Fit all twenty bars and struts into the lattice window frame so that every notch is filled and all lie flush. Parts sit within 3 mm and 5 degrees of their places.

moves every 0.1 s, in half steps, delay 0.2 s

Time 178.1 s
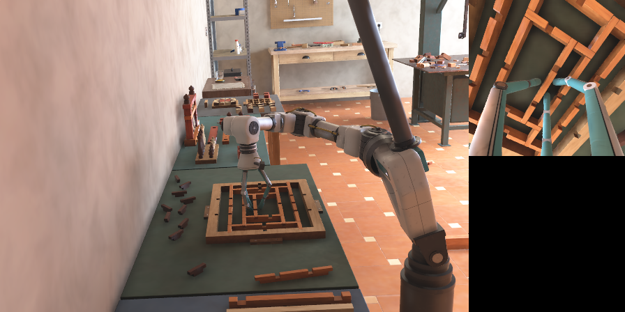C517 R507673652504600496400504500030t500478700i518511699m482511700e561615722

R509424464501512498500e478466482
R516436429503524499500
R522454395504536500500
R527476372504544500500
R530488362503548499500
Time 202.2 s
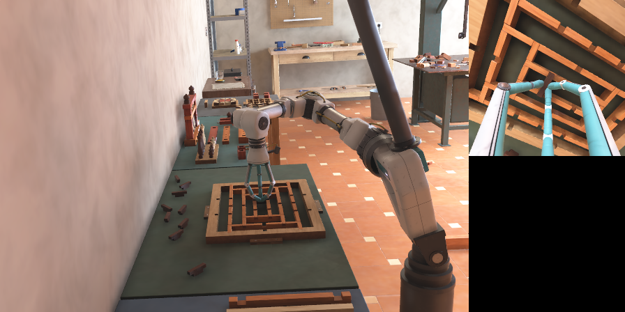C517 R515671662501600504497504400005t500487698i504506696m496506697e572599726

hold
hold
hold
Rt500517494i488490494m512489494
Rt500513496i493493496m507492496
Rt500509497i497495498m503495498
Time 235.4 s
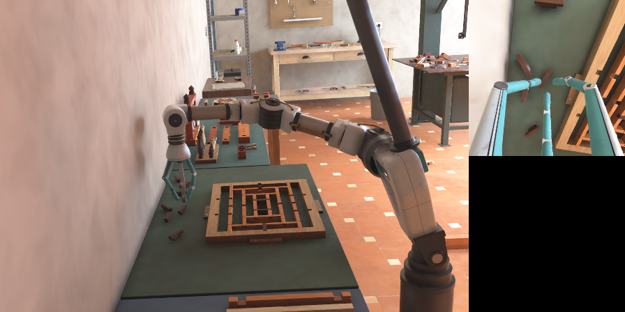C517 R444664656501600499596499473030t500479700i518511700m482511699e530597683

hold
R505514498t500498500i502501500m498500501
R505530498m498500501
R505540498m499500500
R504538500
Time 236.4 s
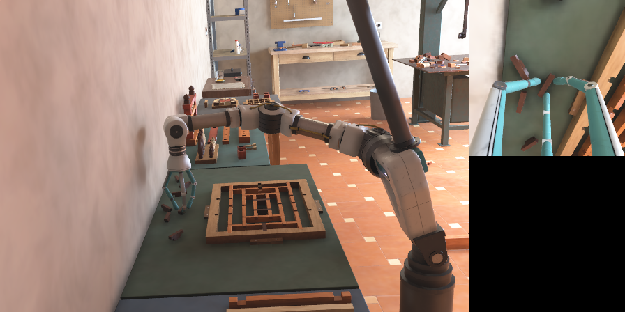C517 R444673657500600500596500474033t500477700i520512700m480511700e530600685

hold
Rt500507500i494497500m505497500
Rt500512500i490494500m510495500
Rt500513500i489494500m511494500
Rt500505498i494497498m506497498
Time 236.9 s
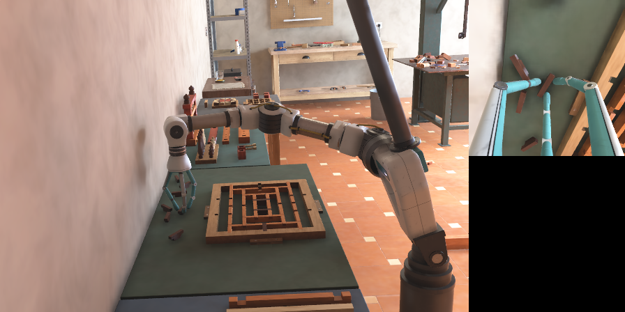C517 R444673657500600500596500474022t500483700i515509700m485509700e530600685

Rt500512495i487491494m513491494
Rt500520491i479485489m521485489
Rt500523490i478484488m521484488
Rt500526489i483483490m517483490
R503486499i483482490m516482491
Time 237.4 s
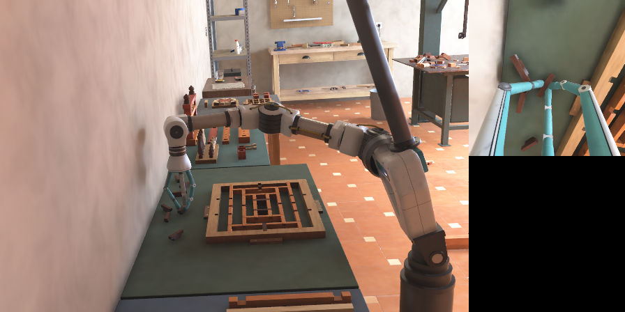C517 R444673657500600500596500474006t500487699i505506697m496506697e530600685

R503468499t500524491
R510442498502502501500i484481490m515481491
R522422496502506501500
R548422493502518501500i485480491m514480491
R580438494501532498500
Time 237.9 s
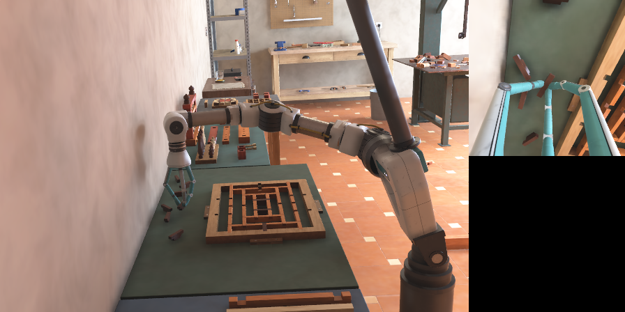C517 R445666656500600500596501473006t500487699i504506697m496506697e531597685

R606462494501542498500e558468572
R621482492501548498500t500525490i487480491m513480491e567472579
R626492490500550500500
R626496490500550500500
R626498490501550498500i488480491m512479491
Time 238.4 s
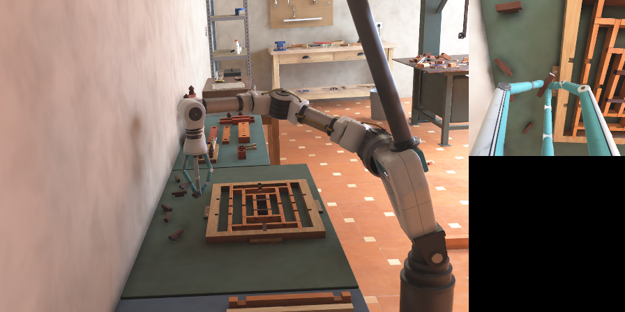C517 R465658655499600501585501447005t500486699i504505697m496505697e543589699

R626498490501550498500
R626498490501550498500i489480492m511479492
R626498490500550500500
R626496490500550500500i490480492m509479492e563500548
R626496490503550499500
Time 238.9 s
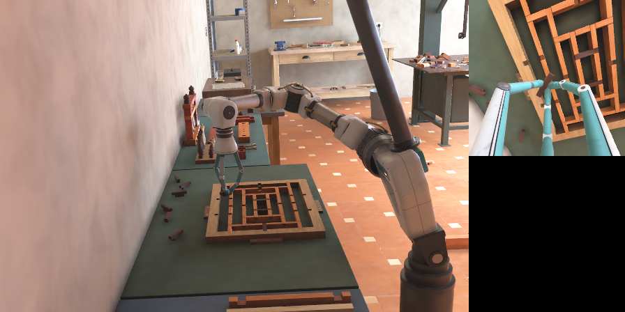C517 R491658654499600502561502421005t500486699i505504697m496504697e557588713

R626496490503552499500
R626498490501552498500t500527489i491480492m508479492
R624500491500550500500
R621500492500548500500
R612506492500546500500
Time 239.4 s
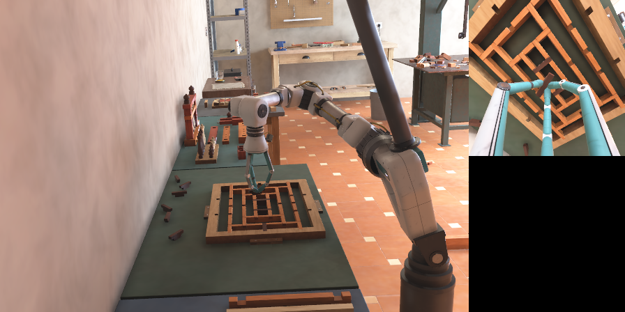C517 R514658653499600503531503405005t500485699i505504697m495504697e568588720

R598514492501540498500
R578522493501532498500
R552530495501520498500
R529528497
R513518497500504500500
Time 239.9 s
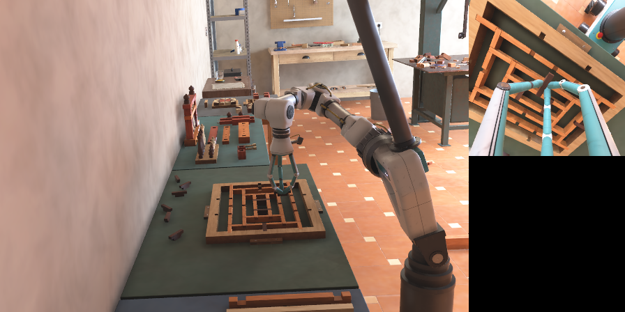C517 R535661651499600504503504400005t500485699i505504697m495504697e577592726

R504506497500502500500
hold
hold
hold
hold
R501500494501500494500
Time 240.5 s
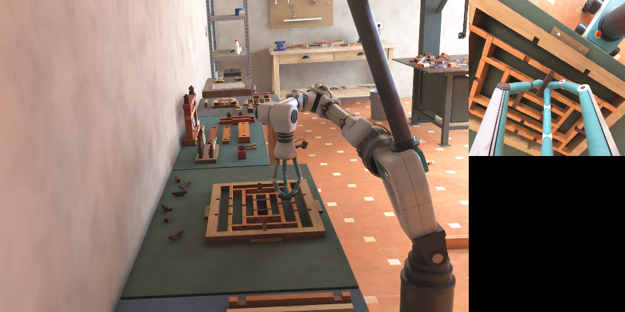C517 R537664651500600504500504400005t500485699i505504697m495504697e578593727

R499502488500498487500
R497508487501498485500
R498512490499498488500t500528489i492480493m508480493
R501514494
R502510496
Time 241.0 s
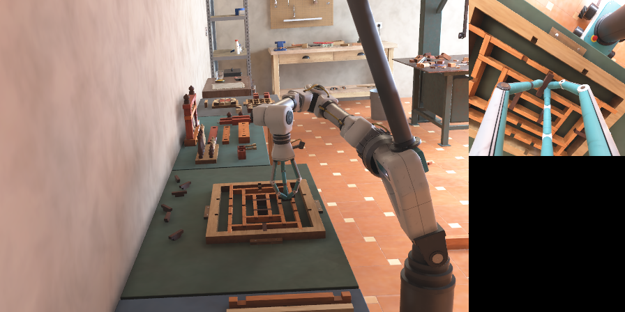C517 R537665650506600504501504400005t500485699i505504697m495504697e575593725

R499506497
R496504498
R496504498
R499508497
R504508497
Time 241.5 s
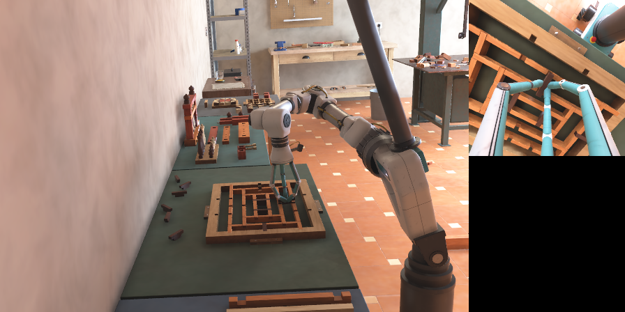C517 R536667650508600504501504400005t500485699i505504697m495504697e573593725

R505510498
R506506501
R505502503
R504500505t500526490i478486488m521486488
R503498504501500503500
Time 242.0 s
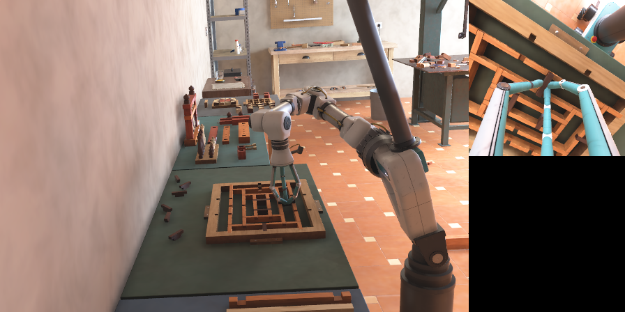C517 R537669650508600504501504400005t500485699i505504697m496504697e573594725

R501500503502496505500
R500500500501494507500
R500502496502498505500
R501500494500504504500
R501500494501508503500
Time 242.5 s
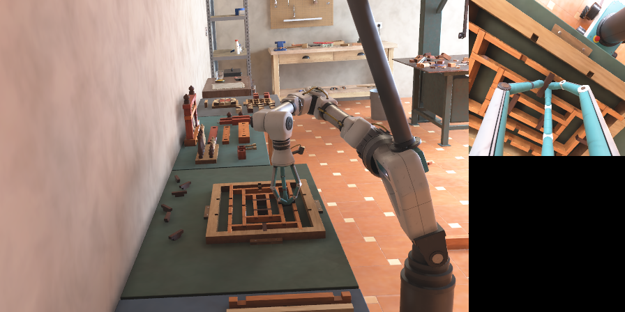C517 R537670651505600504503504400005t500487699i504506697m496506697e574595726

R501498494501510503500t500524491i479483488m521483488
R503500495500506504500i479485488m521485488
R505502496499502506500
R505506498499496506500
R507508499499494506500
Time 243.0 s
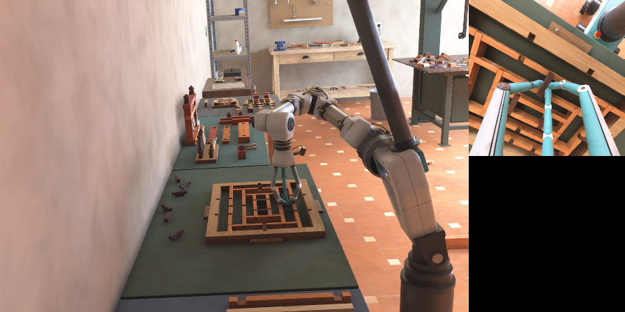C517 R536670650503600505498505400005t500486699i504505697m497505697e574595726

hold
hold
hold
hold
Rt500518494i486489493m513489493
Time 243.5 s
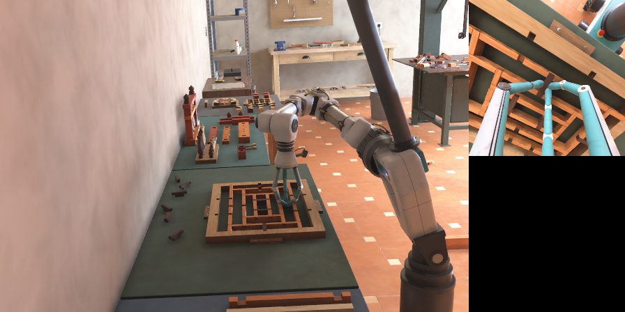C517 R537671650499600504501504400005t500487699i504506697m496506697e576596727

Rt500514496i492492496m508492496
R502498496t500511498i495494498m504494498
R501498494t500509498i498495499m501496499
R502498496494500499500t500507498i500497499m500497499
R503496499482500500500t500506498i501498500m498498500
R503496504470500501500t500506498i502499500m497499500
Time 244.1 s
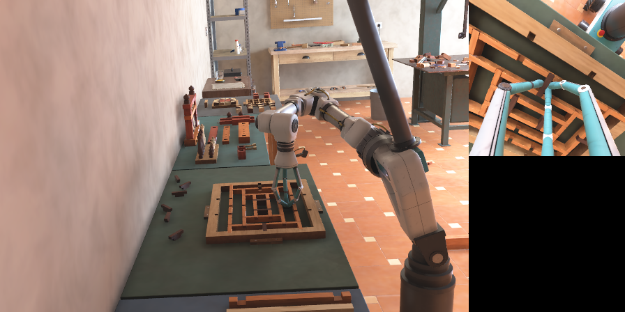C517 R537671650500600504501504400007t500485700i505506698m495506697e576596727

R501496507464500500500t500505499i503499501m497499501
R501496507462500499500i503500501m498500501
R501496507462500499500m498500501
R503496508462500501500t500505499i502499500m498499500
R503496508462500501500
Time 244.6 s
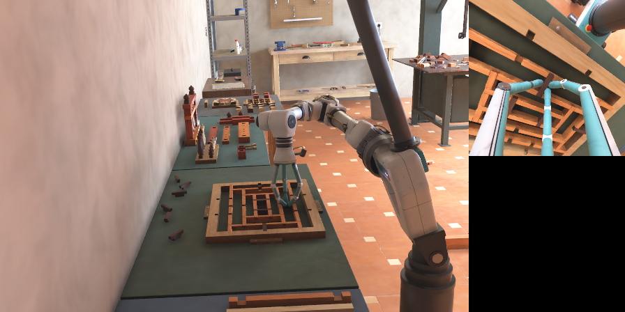C517 R537671650500599483501483401011t500484700i508507699m492507698e587605733

R501496507468500502500
R501496503479500501500
Rt500504499
hold
hold
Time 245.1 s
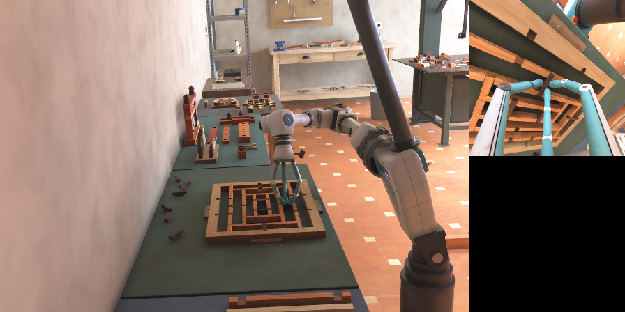C517 R537670651500592462501462408013t500484700i510507699m490507699e602617738

R501496498m499499500
R501494498t500502499i503500500m497501501
Rt500498499i506502500m494503501
R503492499t500495499i508504501m492504501
R503476499t500495500
R497458501t500496500i504502500
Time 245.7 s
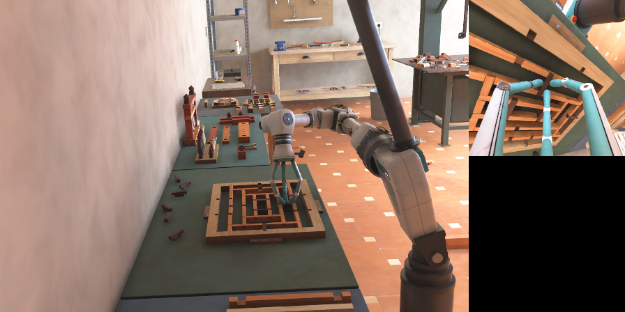C517 R537670651500592462501462408022t500482699i515508699m485509699e602617738

R475444510504500500500
R447442520508498502500
R416456533512498504500e444454487
R392472544515498505500e438450482
R380486551517498506500e431450476
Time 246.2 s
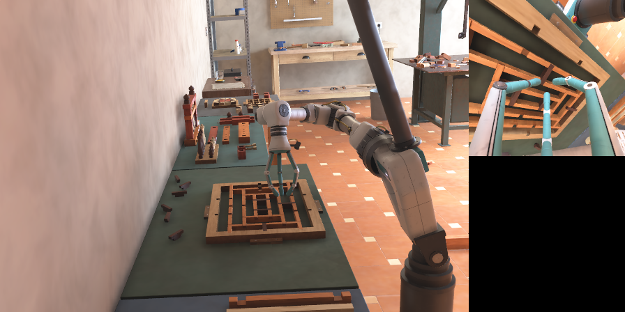C517 R532661653500593464501464407030t500478699i519510699m482511700e598614737

R373494554520498506500e425454471
R372498554520498506500e422456467
R372496554521498508500
R372494554521498508500
R372494554521498508500
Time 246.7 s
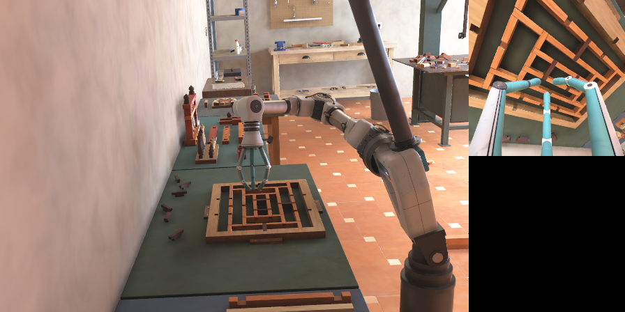C517 R503659666497597477504477403030t500478699i519510699m482511700e580601730

R372496554521496506500
R372498554521496508500e419472447
R373496552521498508500e418472440
R373496552521498508500
R372496554521498506500
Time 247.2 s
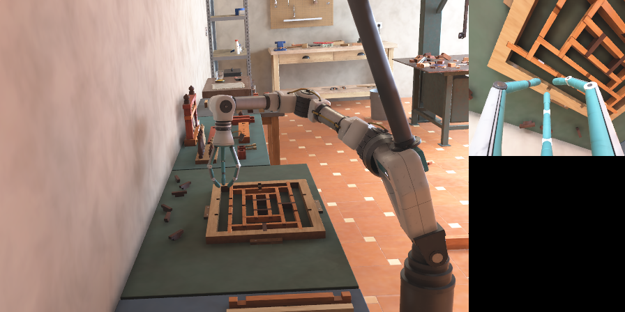C517 R476659679494599490507490401030t500478699i519510699m482511700e563595720

R372496554521498506500
R374498553521498506500
R379502548519496507500
R393512542517496506500
R412522536515498505500
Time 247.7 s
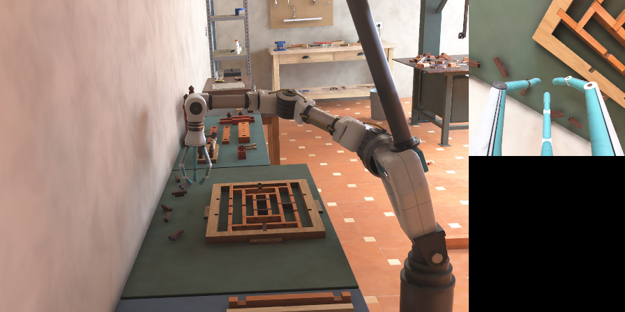C517 R448659691491599503509504401030t500478699i519510699m482511700e544593703

R443530525
R468532515507500504500
R487524507
hold
hold
